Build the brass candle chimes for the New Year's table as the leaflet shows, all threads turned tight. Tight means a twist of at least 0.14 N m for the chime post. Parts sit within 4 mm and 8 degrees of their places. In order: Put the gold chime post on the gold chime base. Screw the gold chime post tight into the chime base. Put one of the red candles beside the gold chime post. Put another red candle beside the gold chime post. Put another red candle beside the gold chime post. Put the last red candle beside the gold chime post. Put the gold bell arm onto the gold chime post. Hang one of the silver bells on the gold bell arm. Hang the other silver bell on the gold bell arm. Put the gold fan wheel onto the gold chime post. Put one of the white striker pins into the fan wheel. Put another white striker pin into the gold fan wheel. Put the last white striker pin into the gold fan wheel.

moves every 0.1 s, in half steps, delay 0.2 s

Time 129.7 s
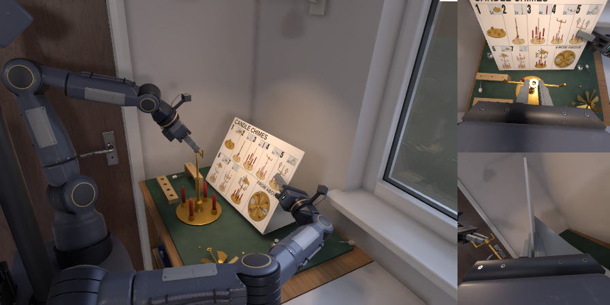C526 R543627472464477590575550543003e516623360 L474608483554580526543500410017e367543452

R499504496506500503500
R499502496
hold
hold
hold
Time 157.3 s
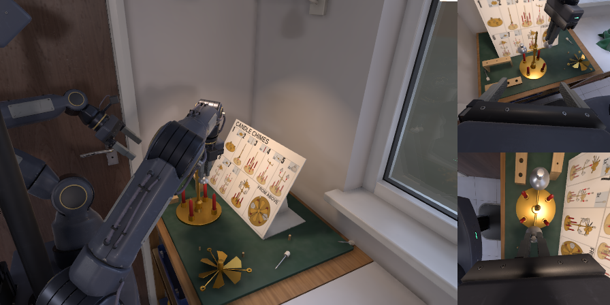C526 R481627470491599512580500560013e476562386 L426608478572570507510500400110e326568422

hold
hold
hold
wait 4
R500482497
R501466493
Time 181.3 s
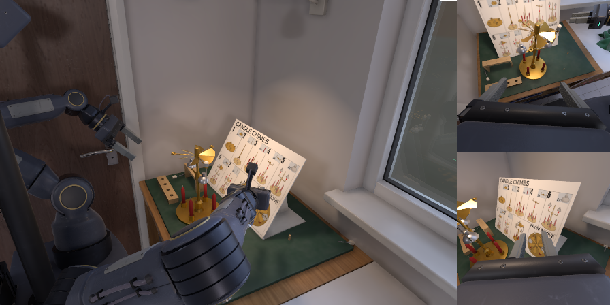C526 R523623447527534590596501471032e494570325 L426607478571570507510500400110e326568422

R598546490482534510500
R598546493482534510500
R596548494483532511500
R593548494483532514500
R595548493484534516500
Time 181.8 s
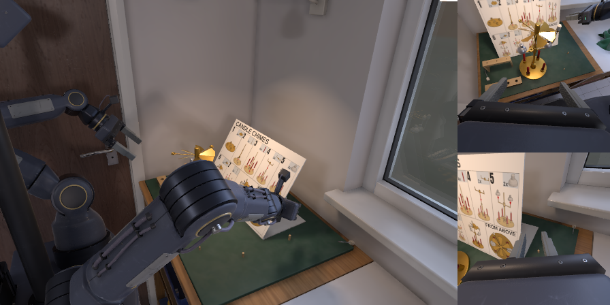C526 R552637444550552569581501441032e490562348 L426607478571570507510500400110e326568422

R593546494486534514500
R592546493486534514500
R592546493487534516500
R589546496487532516500
R579546494490528516500
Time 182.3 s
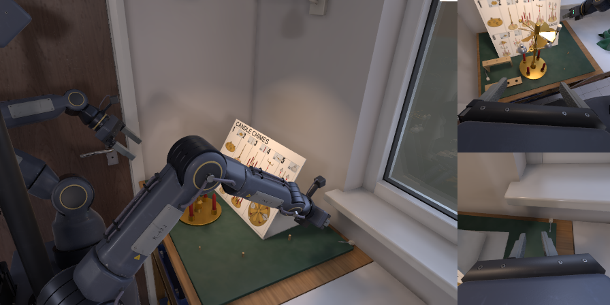C526 R575648442559566548562501422032e486568382 L426608478571570507510500400110e326568422

R557546497493520510500
R535540496497512506500
R516522499499506501500
hold
R499500499500500500500
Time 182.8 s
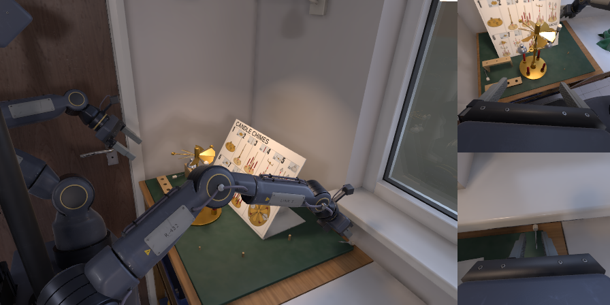C526 R596660442559576527542500409032e491592399 L426608478571570507510500400110e326568422

hold
hold
R499500499
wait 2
R497500497
hold
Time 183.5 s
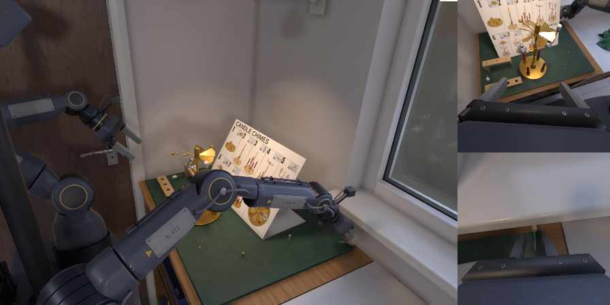C526 R597661442559576526541500409032e492594399 L426608478571570507510500400110e326568422

R499498499
hold
R500500497500500500492
R503510500
R506524500
R507532501500502500500
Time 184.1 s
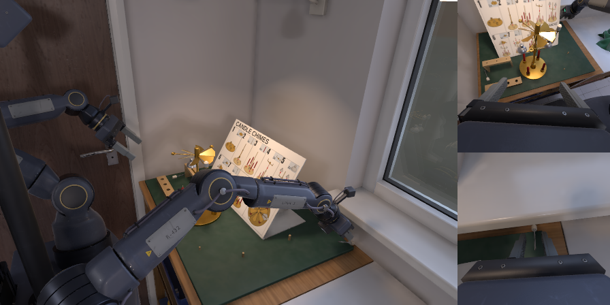C526 R596661442559576526541500409032e492594399 L426608478571570507510500400110e326568422

R508532503
R510528504
R507524501
R503512500
hold
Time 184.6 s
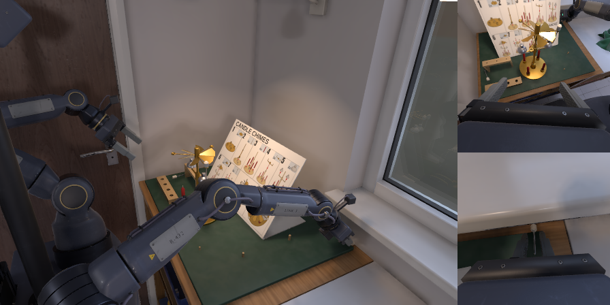C526 R599669443559577526540500408024e495601399 L426608478571570507510500400110e326568422

hold
R499498499500500500476
hold
hold
hold
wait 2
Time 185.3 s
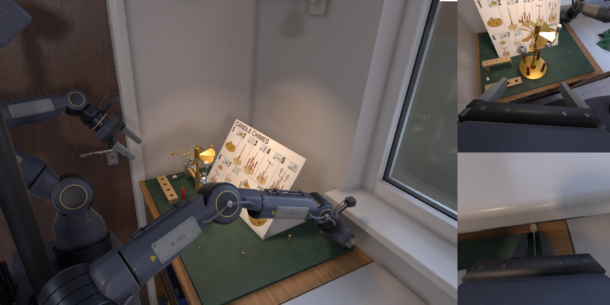C526 R599671443559577526540500408020e495603399 L426608478571570507510500400110e326568422

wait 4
R500496497
hold
hold
hold
R499494499
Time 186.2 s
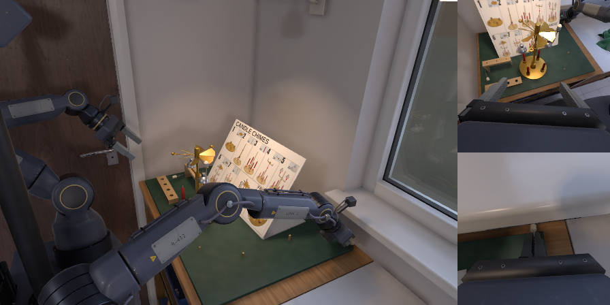C526 R599671443559577526540500408002e496603399 L426608478571570507510500400110e326568422

R500488500
R500486500
R499484499
R497472497
R490458493500498500500
R466456483501488499500
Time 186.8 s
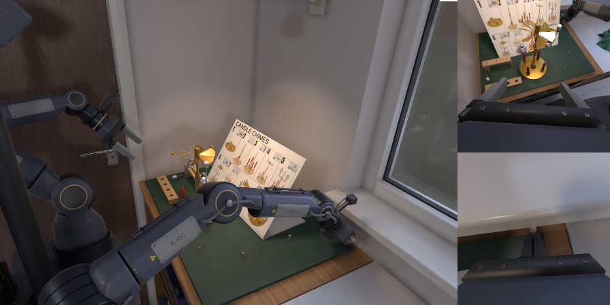C526 R600668443559577526540500408002e495602399 L426608478571570507510500400110e326568422

R439466473503476497500e472396466
R418482466504466496500
R409494463504462496500
R409500463504462496500
R408500465504462496500
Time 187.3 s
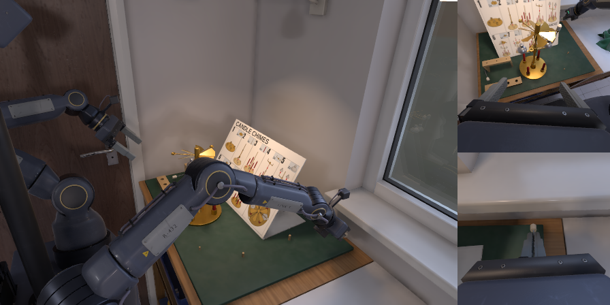C526 R591660439557575534551500414002e491581391 L426608478572570507510500400110e326568422

R408498465504462496500
R408498465504460496500
R408498462506460497500
R409498463506462497500
R408498462507462499500
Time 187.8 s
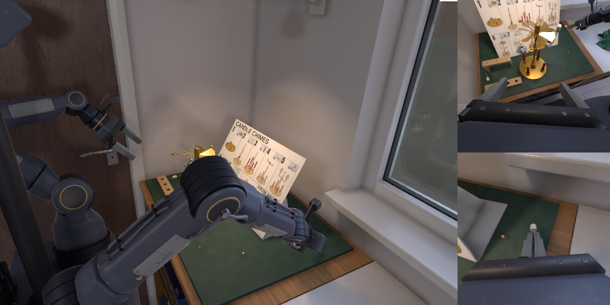C526 R564660429544570556579500439002e495568356 L426608478572570507510500400110e326568422

R408498462507460499500
R408500459507460499500
R408500459507462499500
R407504460508462500500
R417510465507466501500e487520439
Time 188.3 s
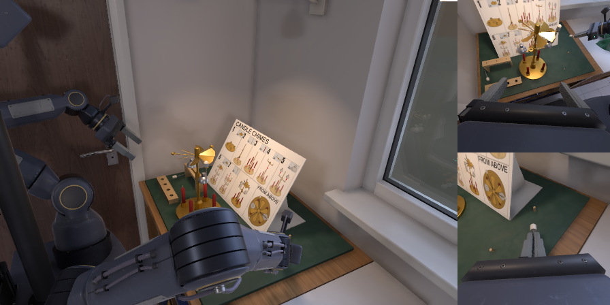C526 R540659419523566572595499470002e495571326 L426607478572570507510500400110e326568422

R445524476504478501500
R473534490501490501500
R492526497501496501500
hold
hold
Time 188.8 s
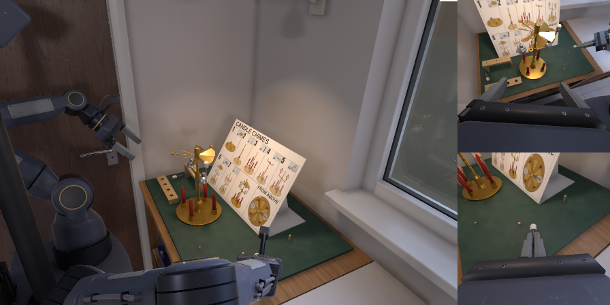C526 R523663412505562578600500493002e493577312 L426607478572570507510500400110e326568422

hold
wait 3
R500500503
hold
hold
hold
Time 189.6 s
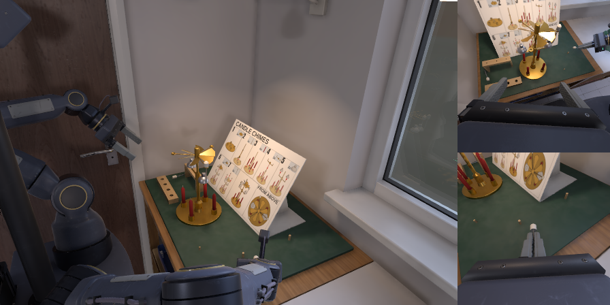C526 R523665412505562578600500494002e494578312 L426607478571570507510500400110e326568422

R499510499
R499520499
R500522500
R500516500
R497512500
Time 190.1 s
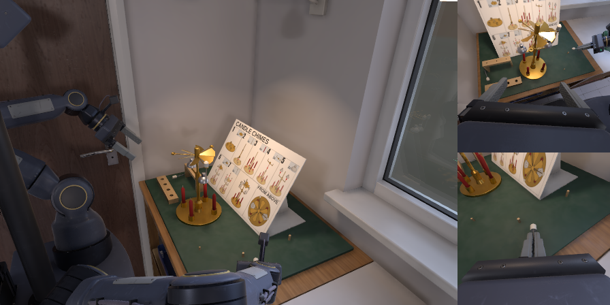C526 R523668412505562578600500494002e496581312 L426607478571570507510500400110e326568422

R499508499
hold
hold
R500498500
hold
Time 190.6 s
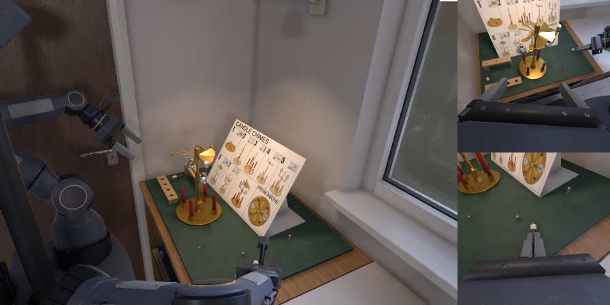C526 R523670412505562579600500494002e497584311 L426607478572570507510500400110e326568422

hold
hold
R497500500501500499529
hold
hold
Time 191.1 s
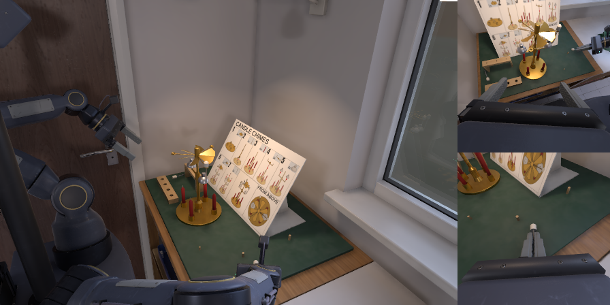C526 R523670412505562578600500494002e497583311 L426607478571570507510500400110e326568422

hold
hold
hold
hold
hold
R500498500
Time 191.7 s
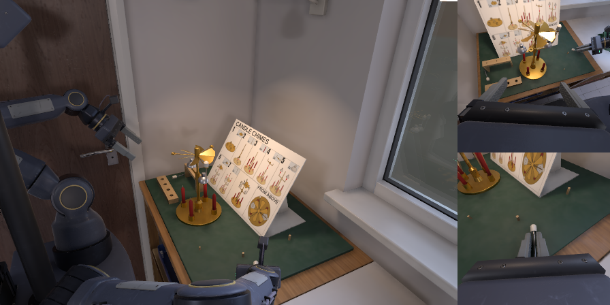C526 R523670412505562579600500494018e497584311 L426607478571570507510500400110e326568422

hold
hold
hold
R499484499499500501500 L506486500499500504500
R500468500496500501500 L511470500499500510500
R499458504487500501500 L520448503499502516500
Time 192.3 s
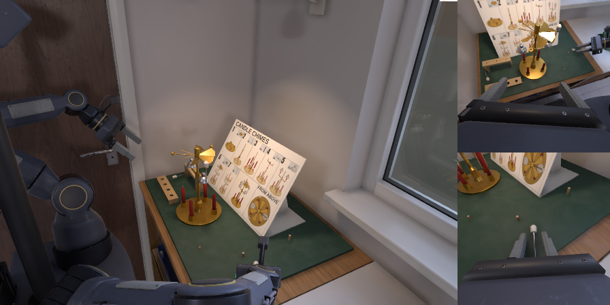C526 R523670412505562579600500494031e497584311 L426607478571570507510500400110e326568422

R499456507477500500500 L527432504499500521500
R499470510470500501500 L531424506497500523500
R501488510465500501500 L533428504497500523500
R500498508463500503500 L525442503497500517500
R500498508463500503497 L516462501499500510500
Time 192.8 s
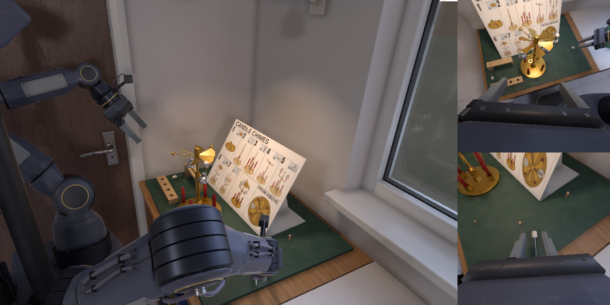C526 R523661414504575566600500494031e490566324 L433591479558581506510500400110e336558428

R497498508462500501500 L506480500500500506500
R497500508462500501500
R500500508462500501500
R501498507462500501500
R499496507465500501500
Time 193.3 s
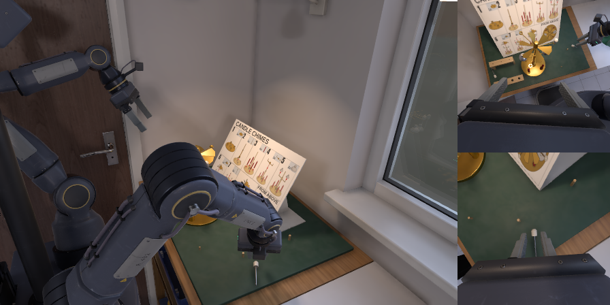C526 R523661416502593538600500494028e483556347 L436585480552586505510500400110e343552433

R499496507465500501500 L497498497
R499496507463500503500
R499496507463500503500
R500496506465500501500
R499498504466500500500
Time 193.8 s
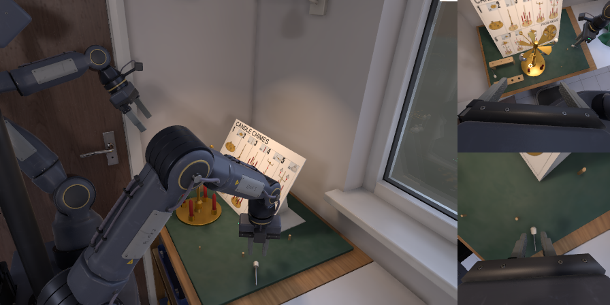C526 R524660418500600505600500494028e480557366 L436585479552585505510500400110e343552433

R497508503476500501500
R499516501484500501500
R499512499
R499504499
hold
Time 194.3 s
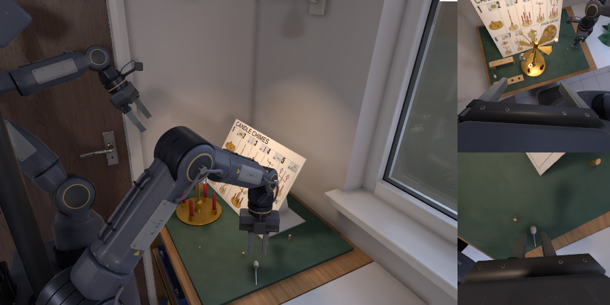C526 R524662420499598483600500494028e480562380 L436585480552585505510500400110e343552433

hold
hold
R497512497
R497524494
R497534494
R499534496
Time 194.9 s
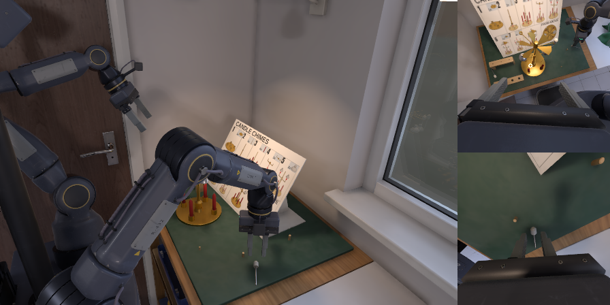C526 R523664419499598482600500494028e481563380 L436585479552585505510500400110e343552433

R499530496
R497524497
R499514499
hold
hold
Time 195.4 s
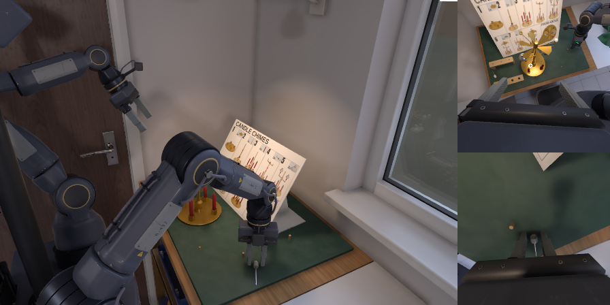C526 R523672419499598482600500494028e483566382 L436585479552585505510500400110e343552433

R499498499500500500480
hold
hold
hold
hold
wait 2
